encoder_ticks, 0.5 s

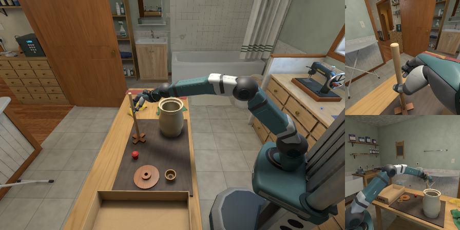R joints -11 42 67 16 59, 830 187 270, 37 60 -71, 85 -53 0, 32, tips 15 24 125, 22 71 126, 4 71 126. Torso joints 575. Camera 248 675 799, 43 -65 -62, -84 -54 -1
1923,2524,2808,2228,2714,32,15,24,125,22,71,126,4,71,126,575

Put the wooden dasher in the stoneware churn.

1923,2524,2809,2228,2714,8,16,40,124,22,62,126,4,61,125,575
